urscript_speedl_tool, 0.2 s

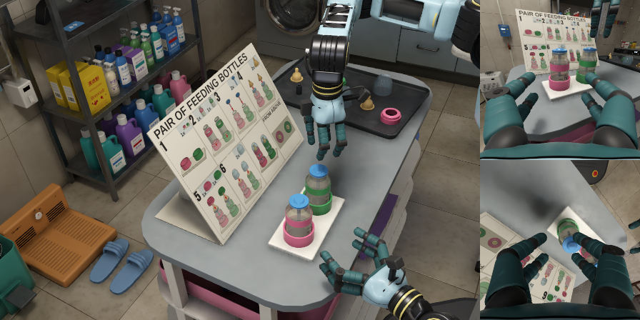R 136 665 825, -1 100 0, 22 0 -97, 37, tips 18 -27 131, 19 26 131, -19 27 131, -19 -27 131. L 148 754 605, -60 -1 80, 80 0 60, 72, tips 19 44 131, 19 -44 131, -19 -44 131, -19 44 131. Base. Camera 832, -5 64 76, 100 7 0

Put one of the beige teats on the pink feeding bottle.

speedl(in_tool([0.170, -0.198, 0.050, 0.01, 0.00, -0.45]), a=5) # right
rq_move(170) # right
set_thumb([0.000, 0.000, 0.000]) # right
set_index([0.000, 0.000, 0.000]) # right
set_middle([0.000, 0.000, 0.000]) # right
set_ring([0.000, 0.000, 0.000]) # right
speedl(in_tool([0.001, 0.003, 0.001, 0.00, 0.00, 0.00]), a=5) # left
rq_move(89) # left
set_thumb([0.000, 0.000, 0.000]) # left
set_index([0.000, 0.000, 0.000]) # left
set_middle([0.000, 0.000, 0.000]) # left
set_ring([0.000, 0.000, 0.000]) # left
set_base([0.000, 0.000, 0.00])
